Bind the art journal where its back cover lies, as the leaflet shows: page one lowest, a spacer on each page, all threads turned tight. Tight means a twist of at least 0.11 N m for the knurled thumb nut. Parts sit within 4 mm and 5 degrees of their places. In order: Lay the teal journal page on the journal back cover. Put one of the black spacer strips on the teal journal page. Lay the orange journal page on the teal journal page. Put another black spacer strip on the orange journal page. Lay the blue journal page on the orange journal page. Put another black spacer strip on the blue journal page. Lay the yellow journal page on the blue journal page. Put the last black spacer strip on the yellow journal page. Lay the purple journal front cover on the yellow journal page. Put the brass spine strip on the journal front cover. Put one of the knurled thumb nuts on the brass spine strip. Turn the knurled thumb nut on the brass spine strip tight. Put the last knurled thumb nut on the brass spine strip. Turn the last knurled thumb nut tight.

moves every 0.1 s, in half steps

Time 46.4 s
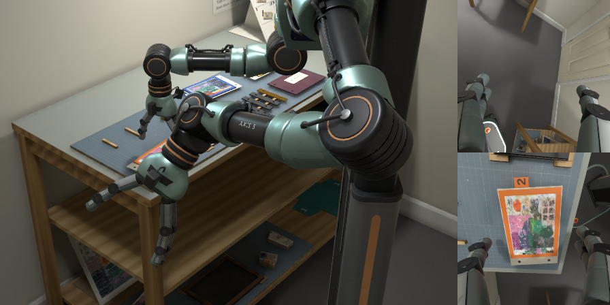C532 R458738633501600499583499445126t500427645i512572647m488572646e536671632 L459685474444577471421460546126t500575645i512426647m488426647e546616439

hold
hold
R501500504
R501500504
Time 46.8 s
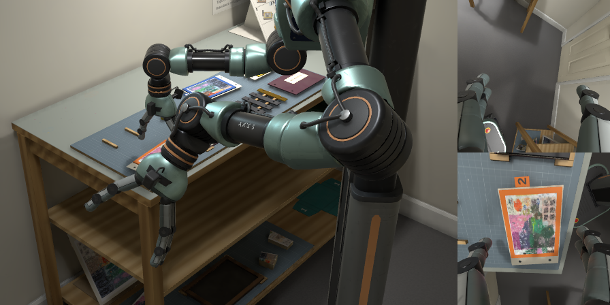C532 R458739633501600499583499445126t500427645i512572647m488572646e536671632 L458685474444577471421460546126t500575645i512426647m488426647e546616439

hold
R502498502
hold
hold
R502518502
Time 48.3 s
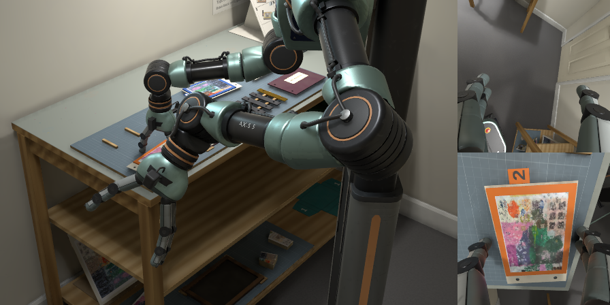C532 R458750634501600499583499445126t500427645i512572647m488572646e534671633 L458685474444577471421460546126t500575645i512426647m488426647e546616439

Rt500513500i500488500m500487500
R504500501i500488500m500487500
Rt500511500i500489500m500488500
Rt500505501m500494500
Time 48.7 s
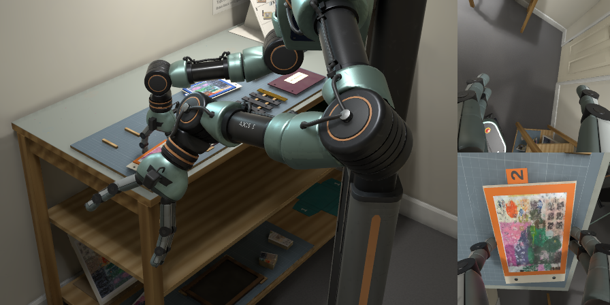C532 R458750633501600499583499445108t500436645i512561647m488560646e535671632 L458685474444577471421460546126t500575645i512426647m488426647e546616439

Rt500500502i500499501m500498501
Rt500505503i500497501m500496501
Rt500509503i500495502m500493502
Ri500494501
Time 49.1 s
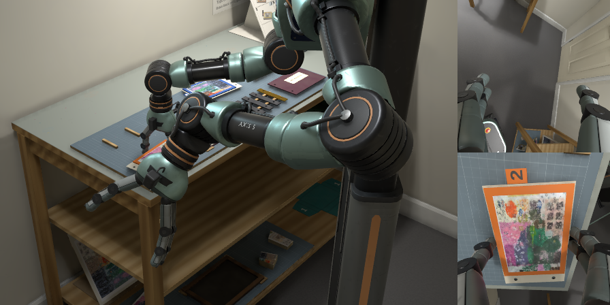C532 R458750633501600500583499445107t500435646i512560647m488560647e535671632 L458685474444577471421460546126t500575645i512426647m488426647e546616439

Rt500512501i500491500m500490501
Ri500491500
hold
R502498502t500511502i500493501
R502490502
R504478503
R509452511
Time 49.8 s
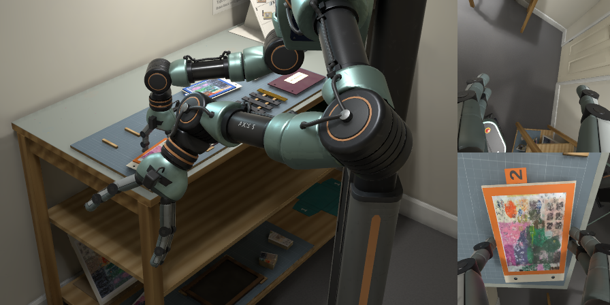C532 R458748633501600499583499445107t500435646i512559647m488559647e535671632 L458685474444577471421460546126t500575645i512426647m488426647e546616439

R519434523500502500500
R536440547500504500500
R555458568500506500500
R567480588500506498500
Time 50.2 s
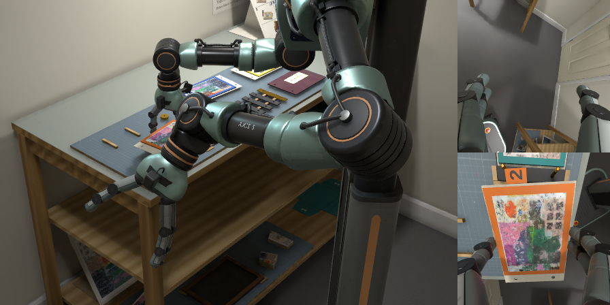C532 R465737642501600500582499443107t500435646i512559647m488559647e544671641 L458685474444577471421460546126t500575645i512426647m488426647e546616439

R572492595500506500500
R577498601498506500500
R576500597498506500500
R577500599500506500500
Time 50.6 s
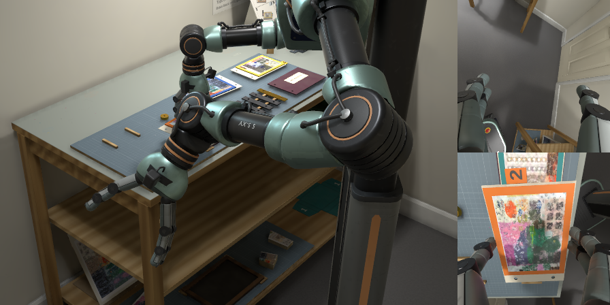C532 R480736661501600499579499439107t500435646i512559647m488559647e557663665 L458685474444577471421460546126t500575645i512426647m488426647e546616439

R574500595500506500500
R569504586500506500500
R557512570500506500500
R538514548
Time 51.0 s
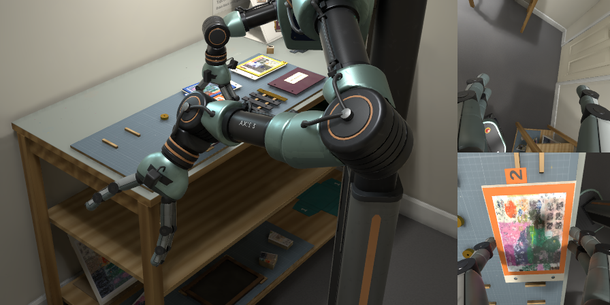C532 R494737679501600499577499436107t500435646i512559647m488559647e566647685 L459685474444577471421460546126t500575645i512426647m488426647e546616439

R519512525
R509506509
R504502503
hold
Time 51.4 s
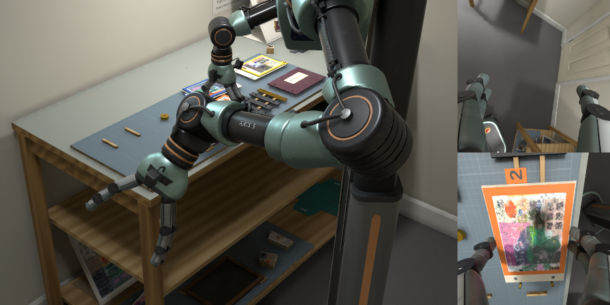C532 R496739682501600499576499436107t500435646i512559647m488559647e566644688 L458685474444577471421460546126t500575645i512426647m488426647e546616439

hold
hold
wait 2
R502498498
hold
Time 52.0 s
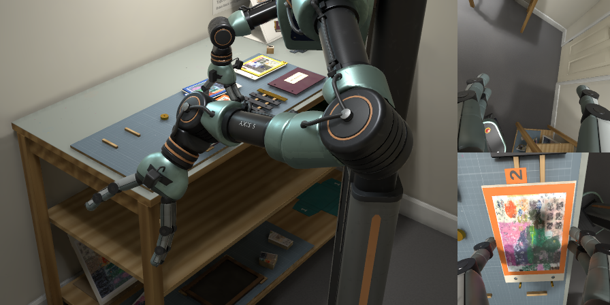C532 R496739682501600499576499436107t500435646i512559647m488559647e566644687 L458685474444577471421460546126t500575645i512426647m488426647e546616439

hold
hold
R495500491
R487500480
R478500471498500502500i500492502
